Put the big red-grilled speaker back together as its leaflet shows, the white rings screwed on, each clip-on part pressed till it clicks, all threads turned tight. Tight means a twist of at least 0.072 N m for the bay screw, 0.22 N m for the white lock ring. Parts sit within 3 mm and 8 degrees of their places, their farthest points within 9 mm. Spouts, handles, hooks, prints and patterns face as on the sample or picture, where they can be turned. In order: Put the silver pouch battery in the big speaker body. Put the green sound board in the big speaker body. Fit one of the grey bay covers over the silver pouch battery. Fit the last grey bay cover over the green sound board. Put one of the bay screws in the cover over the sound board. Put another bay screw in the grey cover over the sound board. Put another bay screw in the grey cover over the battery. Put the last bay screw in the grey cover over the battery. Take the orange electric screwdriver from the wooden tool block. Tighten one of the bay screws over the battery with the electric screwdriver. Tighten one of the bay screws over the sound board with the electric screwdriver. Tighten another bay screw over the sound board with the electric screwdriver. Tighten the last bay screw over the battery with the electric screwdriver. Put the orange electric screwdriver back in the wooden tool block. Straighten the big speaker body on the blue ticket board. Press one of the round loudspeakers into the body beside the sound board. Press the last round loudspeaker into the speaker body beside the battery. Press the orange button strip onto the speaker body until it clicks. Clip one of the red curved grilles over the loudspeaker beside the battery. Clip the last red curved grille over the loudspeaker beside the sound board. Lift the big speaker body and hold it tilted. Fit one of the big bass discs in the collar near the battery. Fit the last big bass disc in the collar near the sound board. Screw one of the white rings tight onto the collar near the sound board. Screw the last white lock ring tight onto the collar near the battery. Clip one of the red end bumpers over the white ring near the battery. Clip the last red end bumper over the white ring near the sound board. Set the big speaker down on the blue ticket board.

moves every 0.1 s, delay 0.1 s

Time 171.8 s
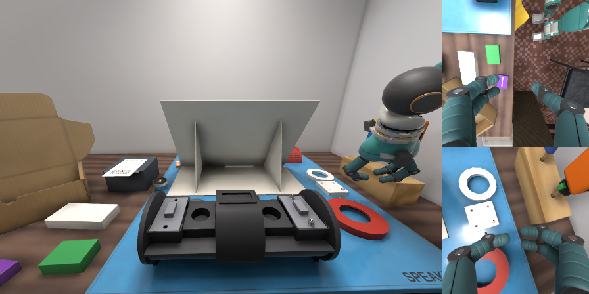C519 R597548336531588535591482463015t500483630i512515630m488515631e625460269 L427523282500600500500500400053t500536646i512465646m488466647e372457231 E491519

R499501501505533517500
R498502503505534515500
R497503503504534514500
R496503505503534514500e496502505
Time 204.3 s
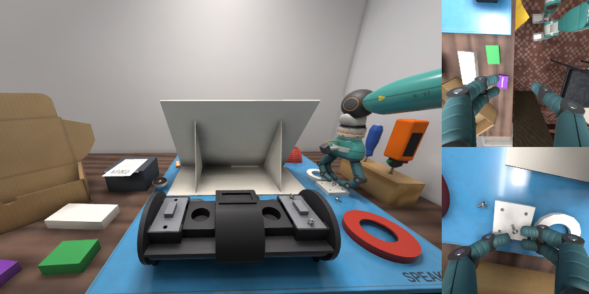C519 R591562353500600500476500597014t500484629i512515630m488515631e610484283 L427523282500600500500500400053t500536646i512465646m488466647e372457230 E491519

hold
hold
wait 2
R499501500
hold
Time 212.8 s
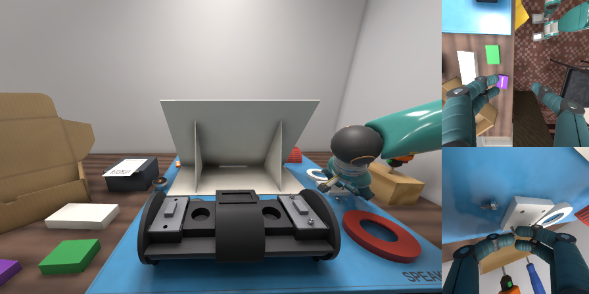C519 R593560348552567553455469584000t500490629i512508631m488506630e615484279 L427523282500600500500500400053t500536646i512465646m488466647e372457231 E491519

R499501499506499494500
R500500499504499497500
R500500499
hold
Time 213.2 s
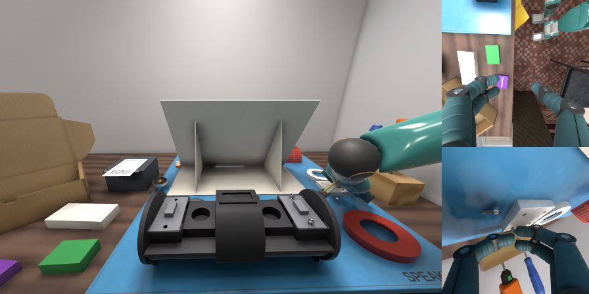C519 R592560347555561557452467581000t500490629i512508631m488506630e614486279 L427523282500600500500500400053t500536646i512465646m488466647e372457231 E491519

hold
R499501500500501499500
R498501500
hold
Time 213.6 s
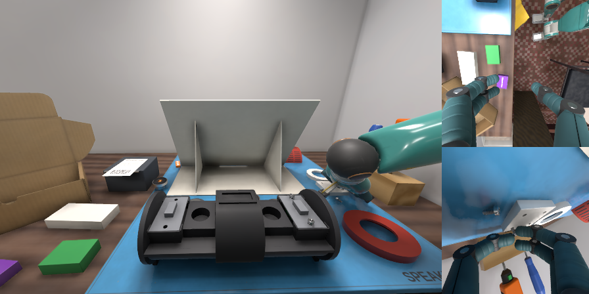C519 R592560347556560557453467582000t500490629i512508631m488506630e613487280 L427523282500600500500500400053t500536646i512465646m488466647e372457231 E491519

R499501499
R499501498
hold
R499501499
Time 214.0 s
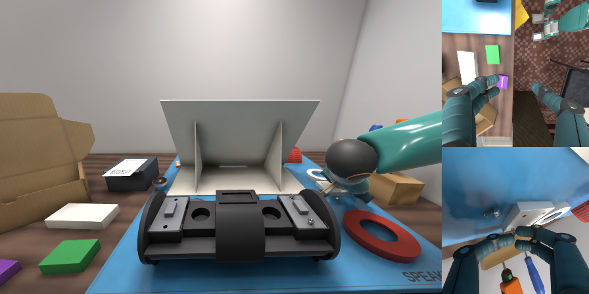C519 R592560347556560557453467582000t500490629i512508631m488506630e613487280 L427523282500600500500500400053t500536646i512465646m488466647e372457231 E491519

Rt500501500i500496498
hold
hold
R500501500500500501500i500498499
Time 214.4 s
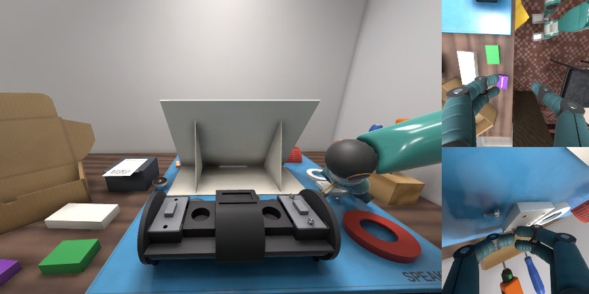C519 R592560347556560557453467582000t500490629i512508631m488506630e613487280 L427523282500600500500500400053t500536646i512465646m488466647e372457231 E491519

R500501500501499501500t500500499i500501500
Rt500498500i500502500m500502500
Rt500497500i500504500m500503500
R501498501t500496500i500505500m500505500
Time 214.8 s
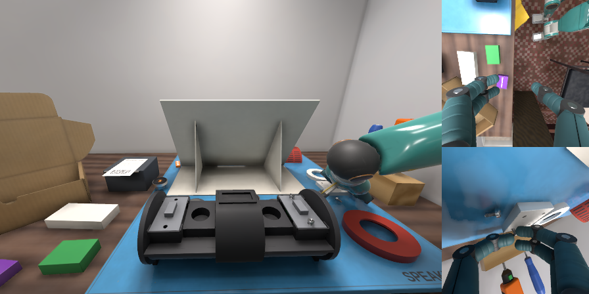C519 R592561347555560558453466581002t500489629i512509630m488507630e614487279 L427523282500600500500500400053t500536646i512465646m488466647e372457231 E491519

R502494501499501499500t500495500i500507500m500507500
R502491502i500505500
R502491503i500502500m500505501
R503492503
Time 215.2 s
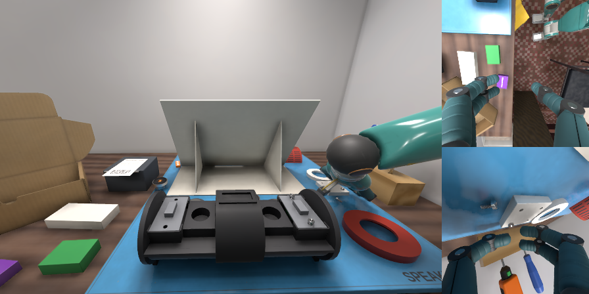C519 R592557348556560557453467582013t500484629i512515630m488514630e614485280 L427523282500600500500500400053t500536646i512465646m488466647e372457231 E491519

R502493502
R501496501
hold
hold
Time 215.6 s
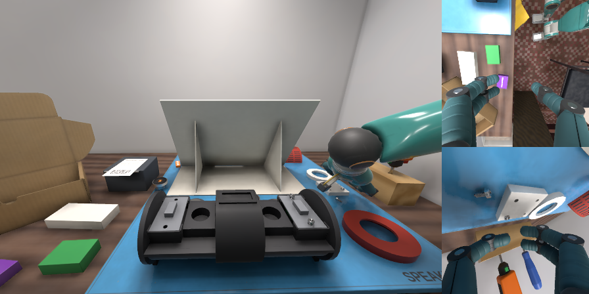C519 R593556348556560557453467582014t500484629i512515630m488515631e615484279 L427523282500600500500500400053t500536646i512465646m488466647e372457231 E491519

hold
R501500499502503504500
R501499497505507508500
R501498494509513514500
R501498492512519520500
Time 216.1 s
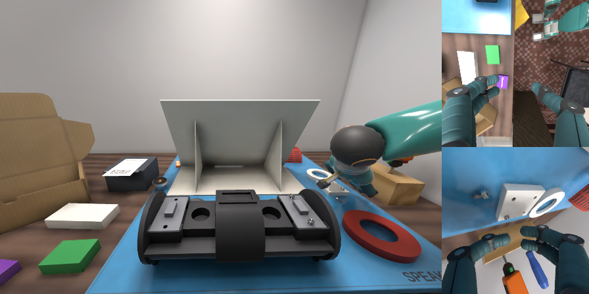C519 R593555347555563555467455583014t500484629i512515630m488515631e616484278 L427523282500600500500500400053t500536646i512465646m488466647e372457231 E491519

R502497492514523523500
R503497491514524524500
R503497490514526524500
R502497491513527524500
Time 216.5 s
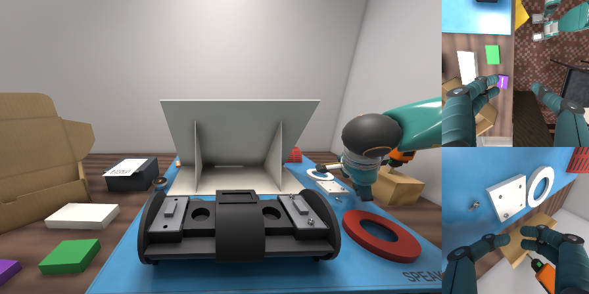C519 R594554343550570551510436577014t500484629i512515630m488515631e620484274 L427523282500600500500500400053t500536646i512465646m488466647e372457231 E491519

R502497491513527523500
R502497491512528522500
R502497491511529521500
R502497493511529521500
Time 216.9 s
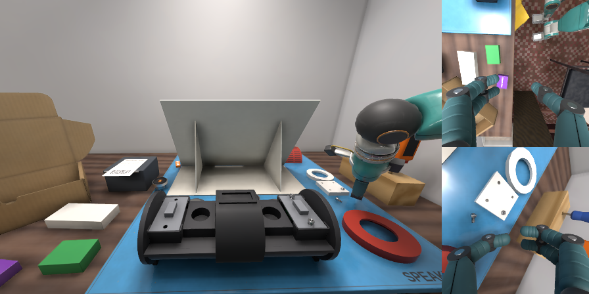C519 R595553339544578544565438544014t500484629i512515630m488515631e625485269 L427523282500600500500500400053t500536646i512465646m488466647e372457231 E491519

R501498494511530521500
R501498494510531520500
R501498496509531519500
R501499497508532518500
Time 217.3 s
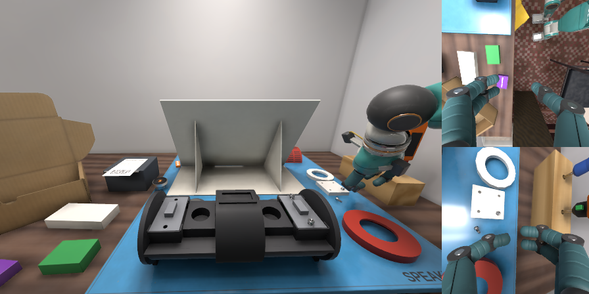C519 R595552336538585537592460498014t500484629i512515630m488515631e627486265 L427523282500600500500500400053t500536646i512465646m488466647e372457231 E491519

R500500498508533518500
R499500499508533517500
R499500500507533516500
R499501501506534516500
